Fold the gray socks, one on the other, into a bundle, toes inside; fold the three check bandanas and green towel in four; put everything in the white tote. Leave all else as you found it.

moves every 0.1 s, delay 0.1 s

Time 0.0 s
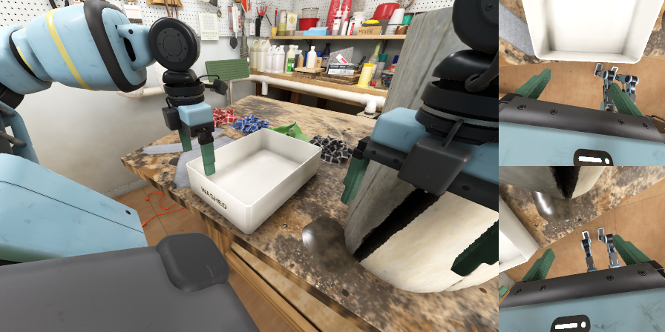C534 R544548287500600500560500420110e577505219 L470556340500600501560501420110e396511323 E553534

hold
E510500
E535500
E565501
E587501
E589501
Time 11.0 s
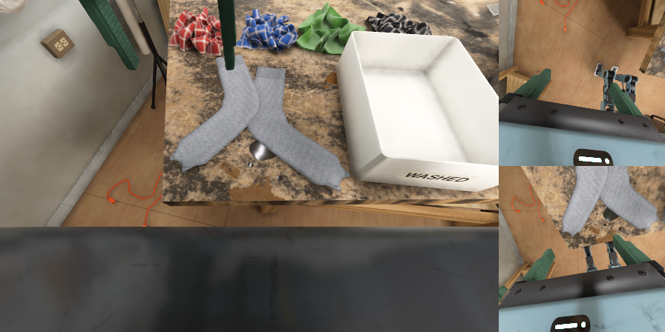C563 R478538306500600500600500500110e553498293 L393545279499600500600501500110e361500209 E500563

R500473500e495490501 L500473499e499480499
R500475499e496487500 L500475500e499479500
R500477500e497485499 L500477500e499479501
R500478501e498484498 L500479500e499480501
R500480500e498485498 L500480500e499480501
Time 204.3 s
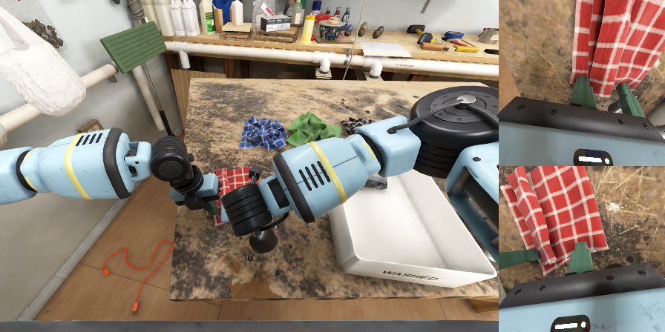C547 R498618316500588547600500501000e568539302 L474618318526596500596474501000e390553288 E500547

hold
R500491499 L500491500500501501540
R501479498 L499481500500501501540
R502470498 L498475500500501500540
R503469498498500500500 L497475500501503501540
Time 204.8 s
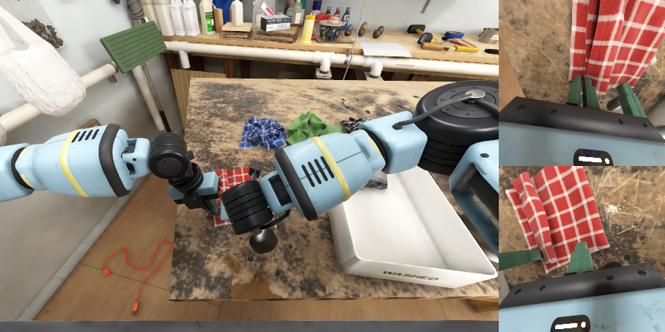C547 R498613316499588547600500501000e570534301 L474613317525597500597475500021e389550288 E500547

R507470498496500500500 L497477501502506502528e500484501
R512473499494500500500 L497481501503508503500
R518475499494500500500 L497484500504509503500
R522476499494500500500 L497485500504510503500
R527477499494500499500 L496486501504510504500
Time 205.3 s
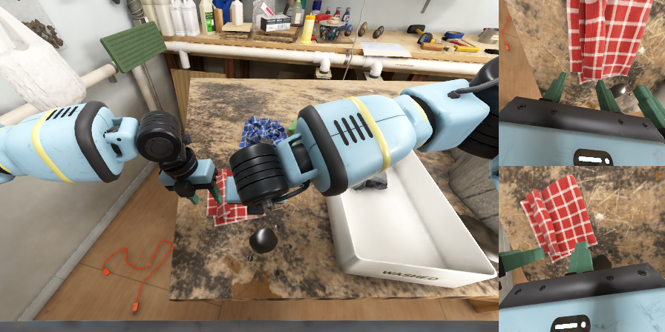C547 R505597315499592539600500501000e581525298 L472602317522598502597479486056e389543288 E500547

R533479499493500499500 L495487501504510504500
R538482500493500500500 L495489501504510503500
R542484500493500500500 L495490501504510503500
R547487501493501500500e544494476 L494493501504509503500
R549490501494500500500e542498474 L494495501504509503500
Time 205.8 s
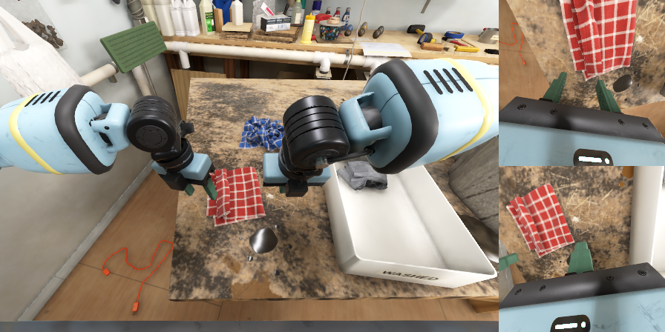C547 R524587315500596527600500501000e603522289 L469596318516599506593487467056e388539288 E500547

R542493501495500500500 L495497501503508503500
R532497500496500499500 L496499500502505502500
R517499501 L498500500501503501500
hold
R500500500
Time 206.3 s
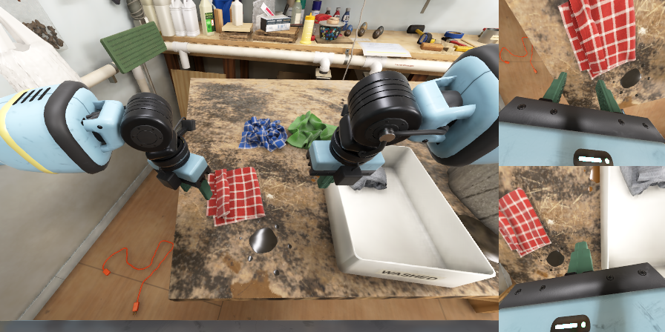C547 R541585315500598521600500501000e615523281 L468595318513599509590492456056e388538287 E500547

hold
L500500500500500500492
L500501501501503499500
L500501502502507499492
L501502502504510498500
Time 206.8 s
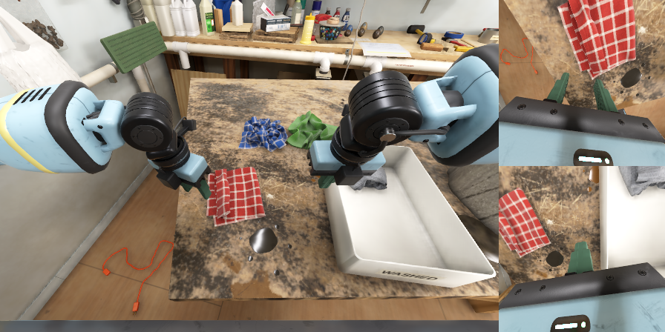C547 R541585315500598521600500501000e615523281 L467595319514599509588492454044e387539287 E500547

L502502502505512498500
L502504502505513498500
L502505503505514497500
L501506503504514497500
L501506502504513498500
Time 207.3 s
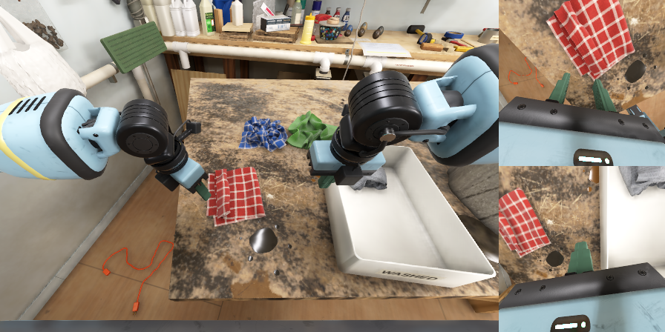C547 R541585315500598521600500501000e615523281 L468597320520597513576493436044e385541285 E500547

L502506502505513498500e494502496
L502507502505513497500
L501507503505513497500
L501508503505514497500
L502508503505514497500
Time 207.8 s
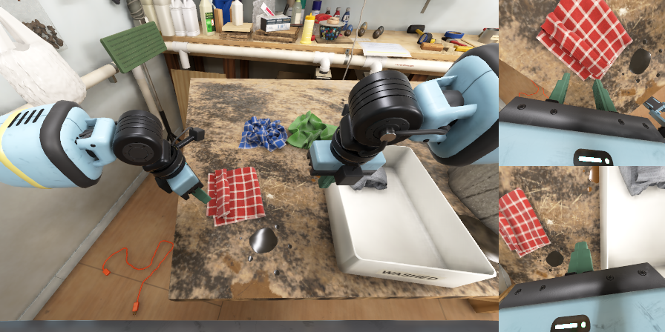C547 R541585315500598521600500501000e615523281 L469600321529594516555497417044e382544283 E500547

L502508503504513497500
L502509503503513497500
L502511502502513496500
L502512501502513495500
L502513502502513494500
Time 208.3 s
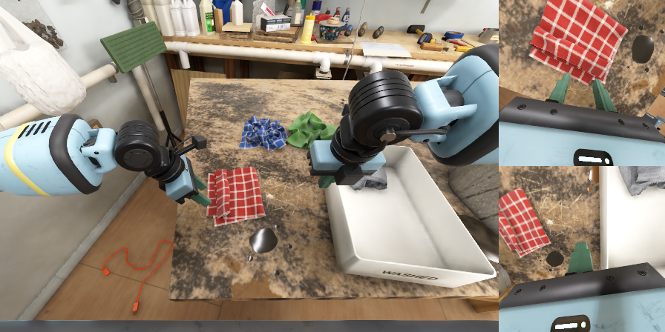C547 R541585315500598521600500501000e615523281 L470605323538592513535499406044e381548281 E500547

L503515502501514494500
L502515502501513495500
L502512501501510496500
L501509501501507497500e500502500
L501505500501504498500e501500501
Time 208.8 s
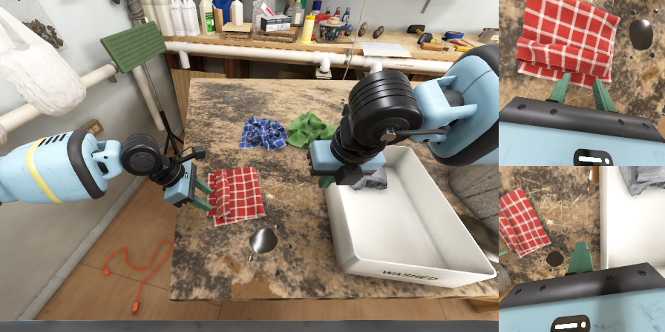C547 R541585315500598521600500501000e615523281 L471613323549587505511499401044e380554280 E500547

hold
L500500500
hold
L500501500
L500503500
L500505500500501501500
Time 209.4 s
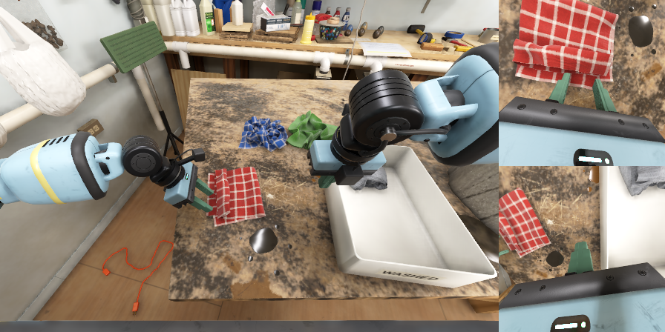C547 R541585315500598521600500501000e615523281 L472614324550586504508500400044e380554280 E500547

L500506500
L500506500
L500505500
L500505500
L500506500
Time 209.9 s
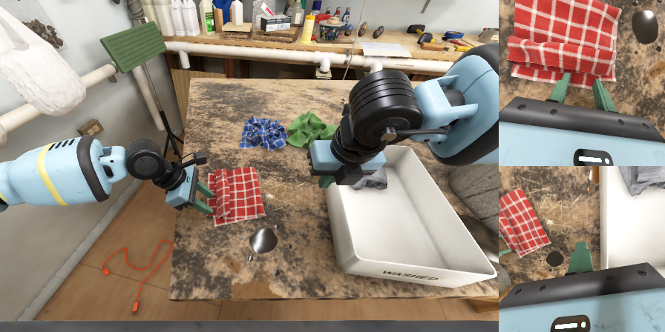C547 R541585315500598521600500501000e615523281 L472617324550587504508500400044e381556280 E500547

L500506501
L500500500
hold
hold
hold
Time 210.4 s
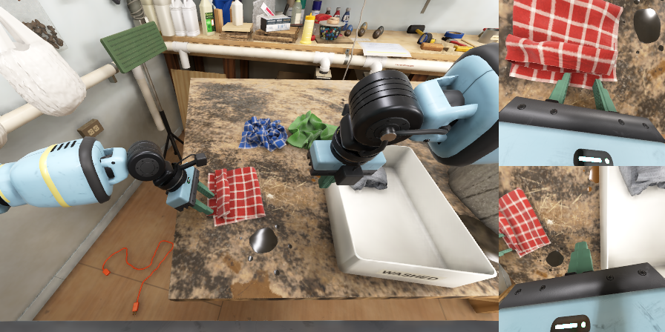C547 R541585315500598521600500501000e615523281 L472617324550587504508500400044e381556280 E500547

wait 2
L500500500500500500492
L500501500
L499502500500500500492
L499503500500500500492
L500504500
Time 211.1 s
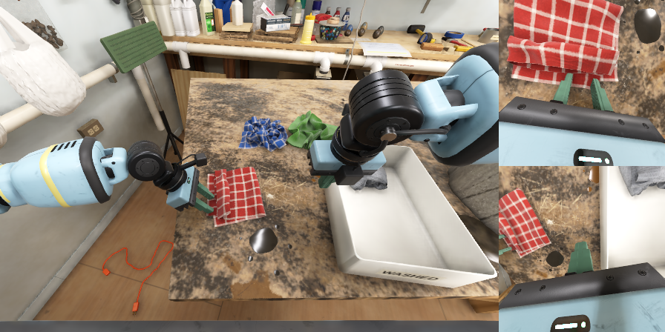C547 R541585315500598521600500501000e615523281 L471617324550587504508501400030e381556280 E500547

L500504499499500500492
L500503499
L500503499499500500492
hold
L500503499499500501494
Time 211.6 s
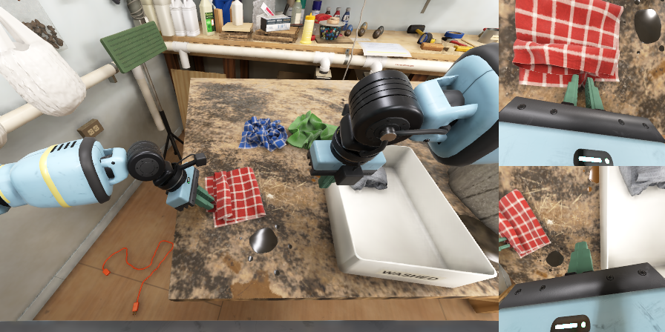C547 R541585315500598521600500501000e615523281 L472617324550586504508500400013e381556280 E500547

hold
L499503499500500500497
L499503499500500500500
hold
hold
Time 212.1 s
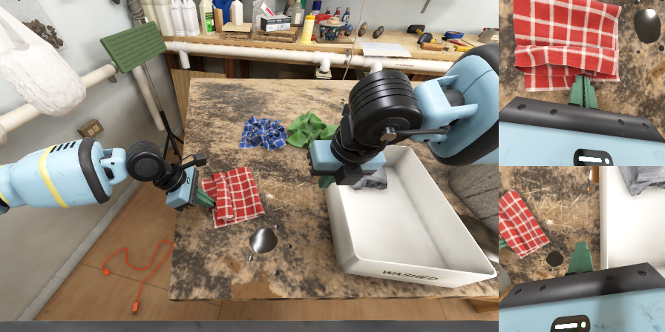C547 R541585315500598521600500501000e615523281 L472617324550586504508501400002e381556280 E500547

hold
L500504499
hold
hold
L500503500
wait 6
L499496500
L497492500
L497485502
L496481503
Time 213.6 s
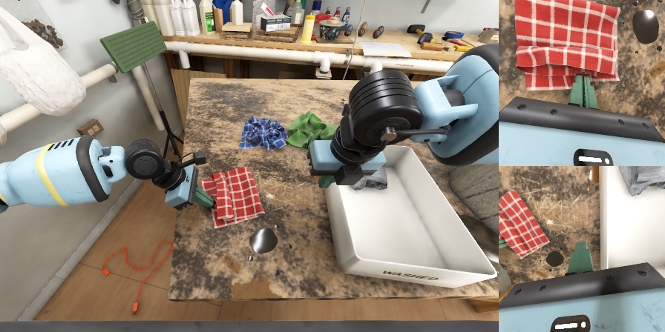C547 R541585315500598521600500501000e615523281 L471615324550587504508500400002e380555280 E500547

L496479504499500500500
L496480504
L495481505499499501500
L495481507500498502500
L496481508500498502500
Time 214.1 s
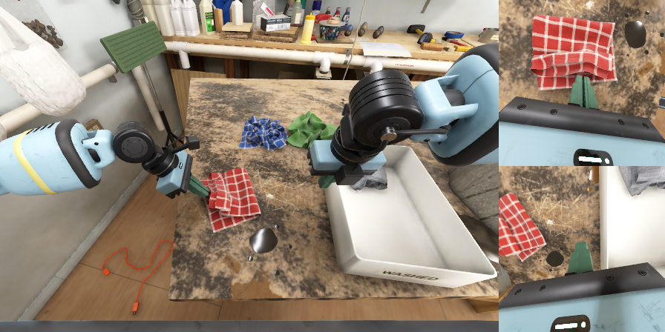C547 R541585315500598521600500501000e615523281 L469605326549587503508499400002e379551280 E500547

L496482509500498502500e502487503
L495483510500497502500
L495483511500497502500
L495483512499498502500
L495483514499498503500
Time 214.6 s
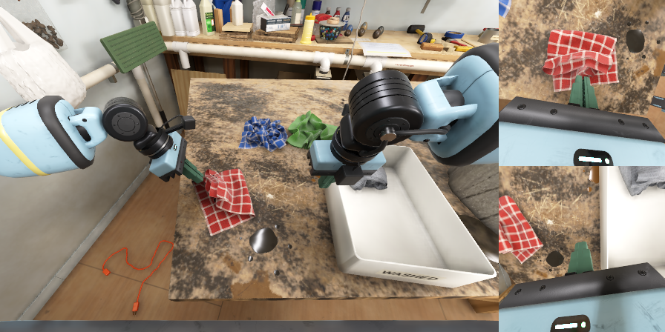C547 R541585315500598521600500501000e615523281 L466595331545589506513500401002e381545281 E500547

L496483515500497503500
L496485515500497502500
L496488513500498501500
L497491510500498501500
hold
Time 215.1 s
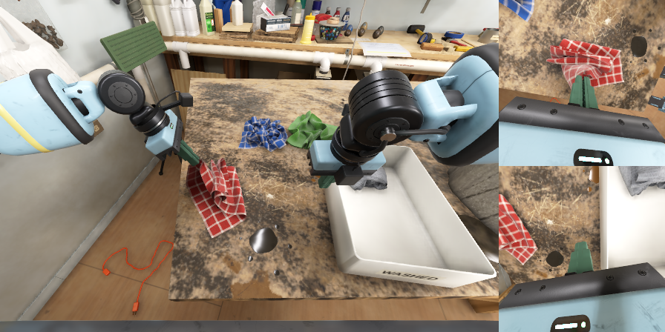C547 R541585315500598521600500501000e615523281 L464587339542591507517499401002e384541284 E500547

L499499502
hold
hold
hold
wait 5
R490500496499503500540
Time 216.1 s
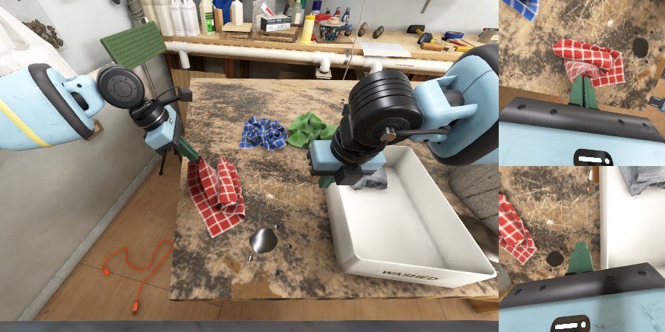C547 R541585315500598521600500501000e615523281 L463586340541591507518499402002e384541284 E500547

R480501492498507501540
R470502489497511501540
R465503488497513501527 L500500500
R463504488497514502500
R464505489496514502500e465497517
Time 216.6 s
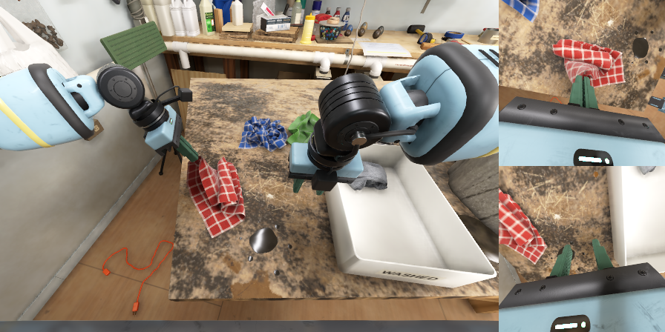C547 R528586310502599516599501484045e601522290 L463586340541591507518499402002e384541284 E500547

R466506491496514502500e466498515
R467508492497514502500e468500513
R467508493497514502500
R468510494496514502500
R469511495496514502500
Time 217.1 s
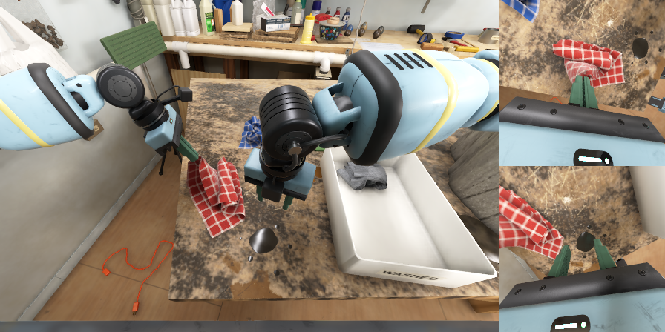C547 R509589305502600509591502458045e583522297 L463586339541591507518499402002e384541284 E500547

R470512496497513502500
R471512497497513502500
R472512498496514502500
R473514498496514502500
R473515499497513502500
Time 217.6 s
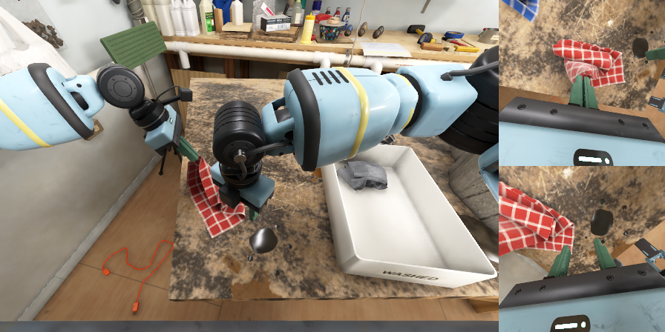C547 R493596304501600502577500436045e568528301 L463586339541591507518499402002e384541284 E500547

R474519500497513502500e477510502
R475523503497513503500e479514502
R477529505498512504500
R479533507498512504500
R483527507498510503500
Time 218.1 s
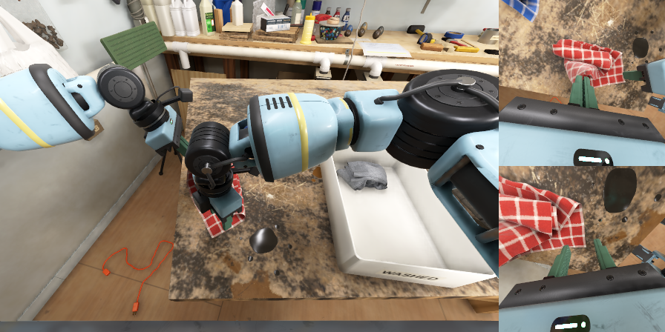C547 R481607304496600497561500421045e558535302 L463586339541591507518499402002e384541284 E500547

R488521505499507502500
R493511503
hold
hold
hold
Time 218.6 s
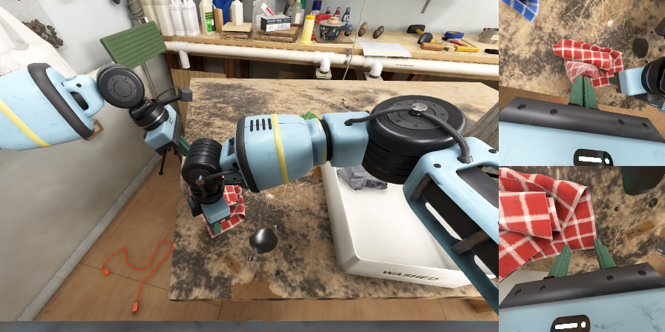C547 R475616307493600496552500415045e554542302 L463586339541591507518499402002e384541284 E500547

R500501500
R500503500
R501505500
R501505500
R500505500
R500505500
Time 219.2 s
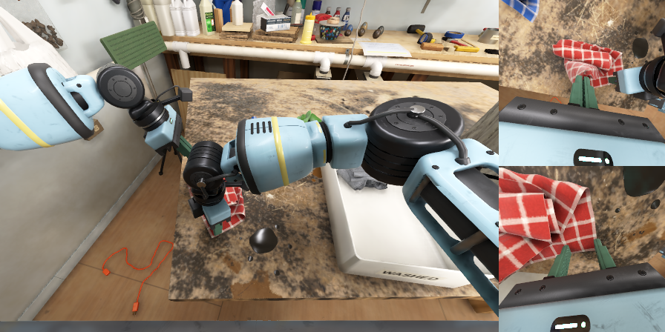C547 R476618307493600496552500415045e554543302 L463586339541591507518499402002e384541284 E500547

R500505500499500501500
R500505500
R500504500
R500500500500500500497
R500500500500500500496
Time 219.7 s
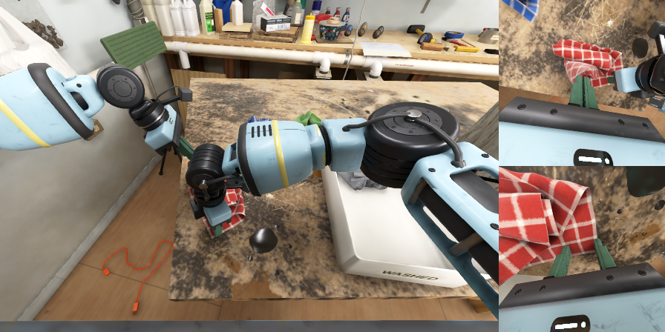C547 R475620307492600495552500415045e554544302 L463586340541591507518499402002e384541284 E500547

R500500500500500500510
hold
hold
R500500500500500500492
hold
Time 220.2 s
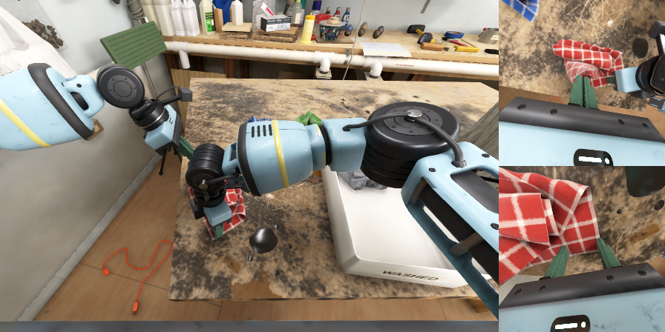C547 R476619307492600495552500415054e554544302 L463586339541591507518499402002e384541284 E500547

R500501500501500500492
R500503500
R500504500500500500492
hold
R500503501500500500492
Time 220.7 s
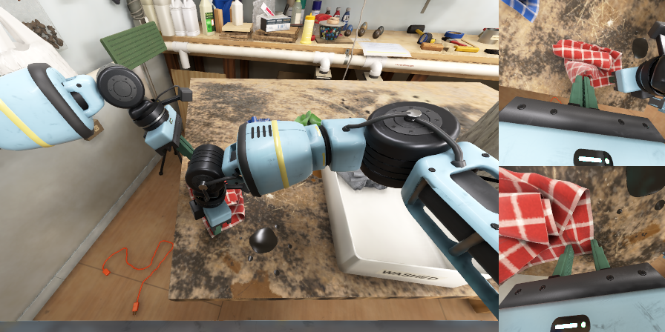C547 R475620307492600495552500415032e554544302 L463586340541591507518499402002e384541284 E500547

hold
R500503501500500500492
hold
R500503500500500500493
hold
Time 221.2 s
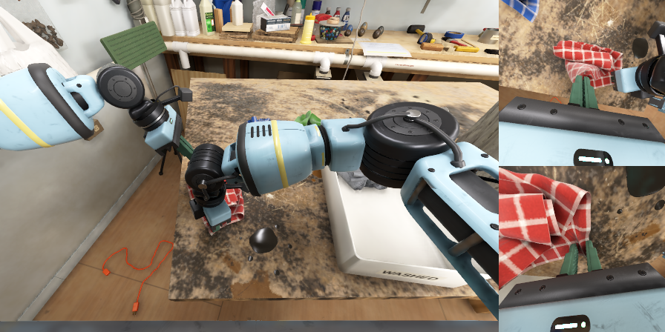C547 R475620307492600495552500415010e554544302 L463586339541591507518499402002e384541284 E500547

R500502500500500500497
hold
R500503500500500500497
hold
hold
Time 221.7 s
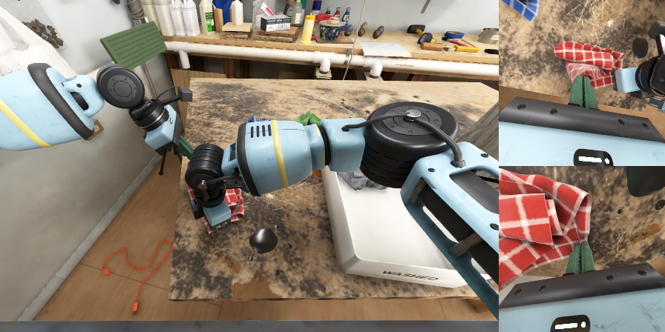C547 R475619307492600495552500415002e554544302 L463586339541591507518499402002e384541284 E500547

hold
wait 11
R501498500500499499500 L499495501500503502500
R502492500501497499500 L497490501500507503500
R504484500502496498500 L496485501500509505500
R505480501502495497500 L496483501501511506500
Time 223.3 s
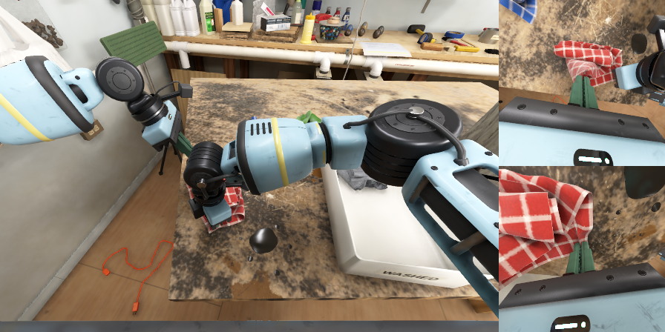C547 R476616307494600496555500416002e554541302 L462582340538592504510500400002e386539285 E500547

R506478501502494497500 L497482500501512506500
R507478501502494497500 L496483500500513507500
R507478502502495497500 L496483500500513507500
R508478502502495497500 L497483500500512506500
R508478501502494497500 L497484500500512506500
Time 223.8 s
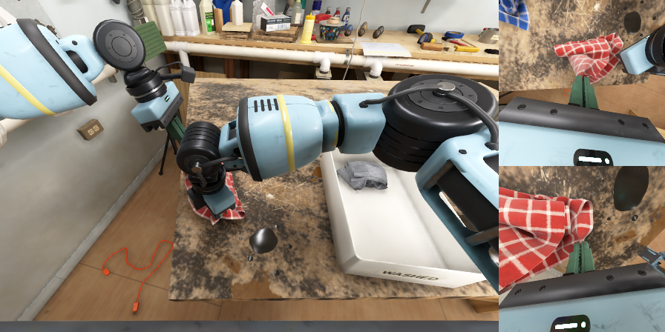C547 R480604308500600500563500422002e556533301 L460572340527596497487501401002e391533289 E500547

R509478501502494497500 L498484500501512507500
R510478502502494498500 L499485500502512507500e510485503
R510478503503493498500 L499485500503513506500
R511477503503492498500 L499485499503513505500
R513477503503492498500 L500486499503512505500
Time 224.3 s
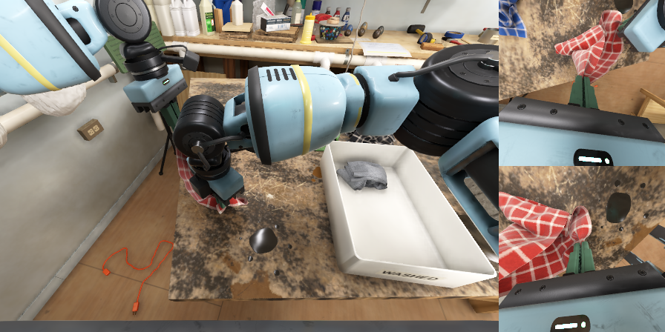C547 R485592309504600505573501431002e560526300 L459564339515599496464501407002e396527291 E500547

R515476504503492497500 L500486498504512505500
R516477504503492497500 L501487497504512505500
R516477505503492498500 L501487497504513505500
R517477505503492498500e515483494 L502487497504513506500
R518476505503492498500 L503486497503512506500
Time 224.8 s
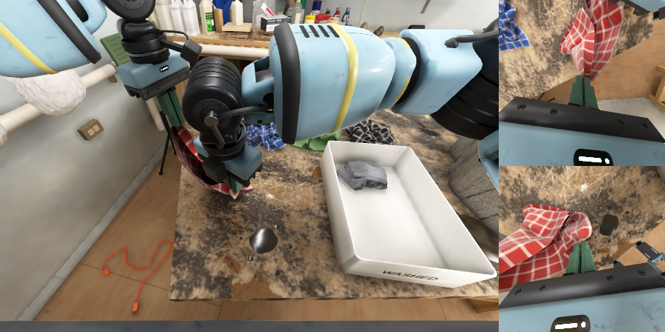C547 R494579311507599512582501443002e567517298 L460557338504600501443503418002e400522291 E500547

R518476505503492498500 L502487496503512505500e505489499
R518476506503492498500 L502486496504512505500e503487497
R519477506503492497500 L503487496504512505500e505487498
R519477506503492497500 L503487496503513505500e506486498
R518475506504492498500 L503485496503513505500e506482496
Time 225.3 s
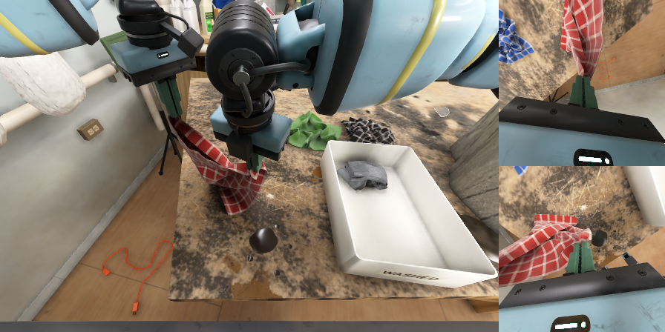C547 R504566314508598519590501456002e576510294 L461549336496600507426502433002e403515290 E500547

R518476505503492498500 L504486495504512505500e504484495
R518476505503491498500 L504486495505512504500e502489496
R517475506503491499500 L505485495505513503500e502491497
R517475507503490499500 L505485495505513502500e500492496
R518476507503490499500 L506485494505513501500
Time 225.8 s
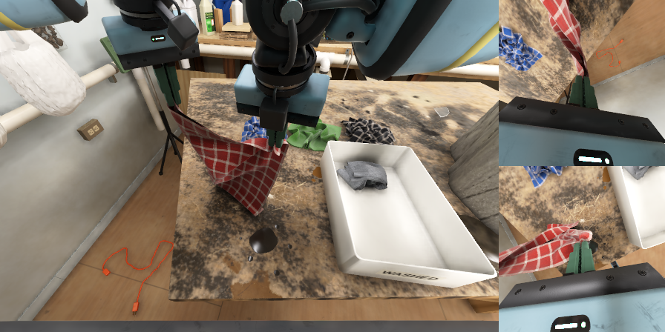C547 R514553318507596526596501472002e586505289 L464541333492598518412501453002e404509288 E500547

R518476506503491499500 L507485494505513501500
R518475506504491499500 L508484493505513502500
R518475507503490499500 L509484492505513502500
R518475507503490500500 L510484492505513502500
R519475507503491500500 L510484492505512501500
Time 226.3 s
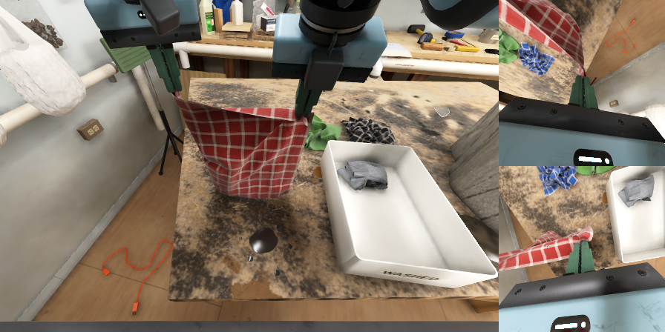C547 R523539321502595532599501490002e595503284 L468533329494596529403501475002e404505286 E500547

R519475508503491499500 L510485491505512502500
R518476508503491499500 L510485490505513502500
R515480506503492499500 L508488492504511501500
R512486504502494500500e510497492 L505491495503507501500e500493496
R506493502 L502495498501503501500
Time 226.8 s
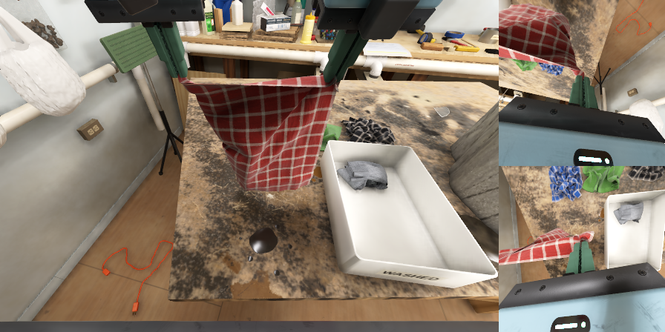C547 R532528324497593537600501505002e602502280 L473526325499593537400501495002e405502284 E500547

R503498501
R501501501500500499500
hold
hold
L498501500499496500500
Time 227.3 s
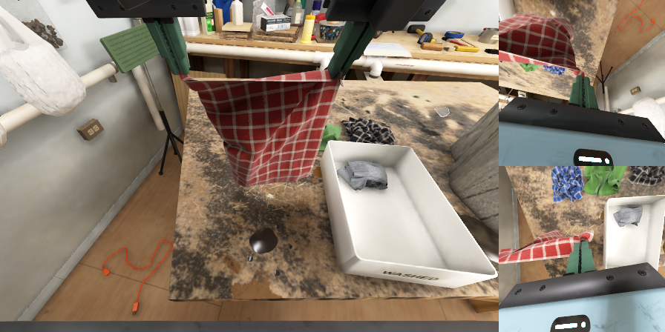C547 R532527325497593537600501506002e603502279 L474525325499593537400501496002e405501284 E500547

L499501501497492500500
L499501501496488500500
L500501501496485500500
L500501501496484499500
L500501501495484499500
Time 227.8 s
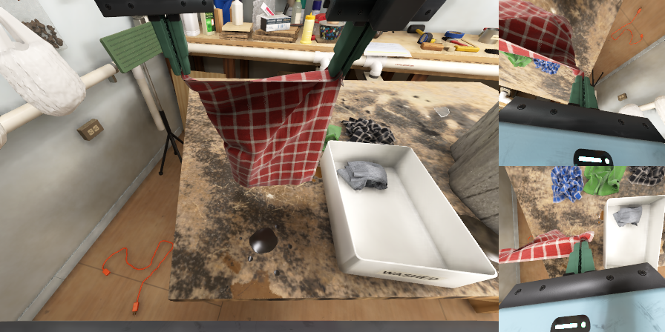C547 R532527325497593537600501506002e603502279 L474526325494595531403502476002e409500285 E500547

L499501501495484499500
L500501500496485499500
L501501500496485499500e507496500
L500501500496485498500
L500501500495485498500e507492497
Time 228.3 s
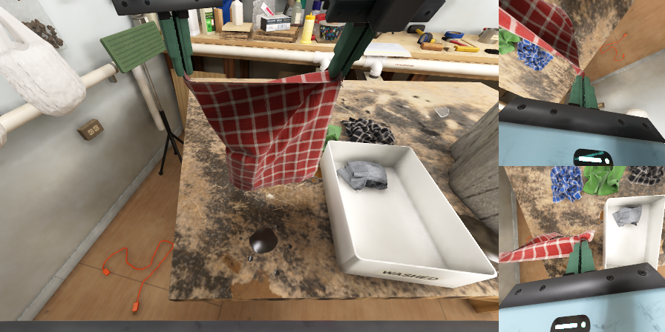C547 R532528325498593537600500506002e603502280 L474526325489597520414501449002e413499286 E500547

L500501500495485499500e507490495
L501500499497485498500
L501500499498485497500
L500501500498485496500
R500500500 L500500500498485496500e499498498
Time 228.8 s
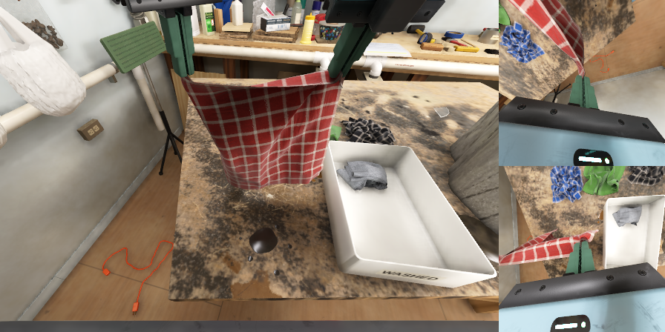C547 R532528325498593537600500506002e603502280 L475526325490599511431501427002e415496285 E500547

L500500500498485496500
L500499500499485495500
L499500500499485495500
L499500500498485496500
L499500500498485496500
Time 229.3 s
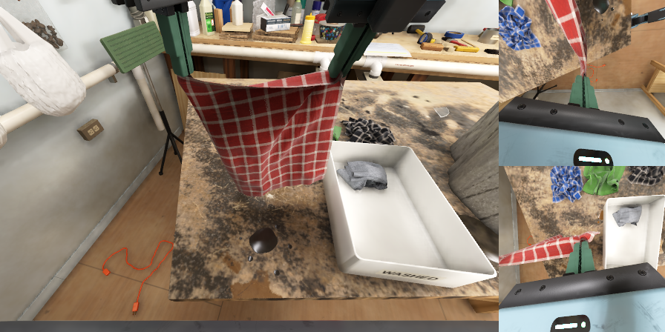C547 R532528325498593537600500506002e603502280 L474526325496600506455503411002e414496285 E500547

L500500500499485495500
L499501500499485495500e494498497
L499500500498486496500
L499499500498485496500
L500500500499485495500
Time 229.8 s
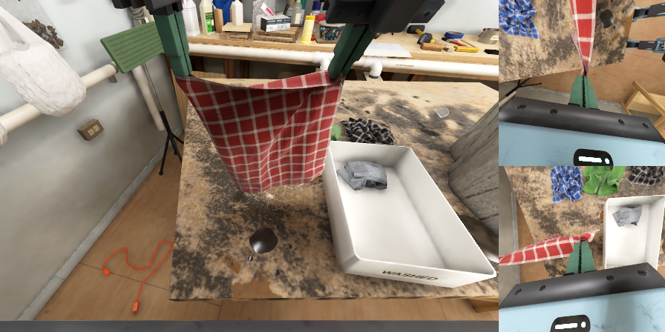C547 R532528325498593537600500506002e603502280 L474527325503600503481503402002e411496284 E500547

L500501500499485495500
L499500500498485496500
L499500500498485496500
L500499500499485496500
L500500501499485496500
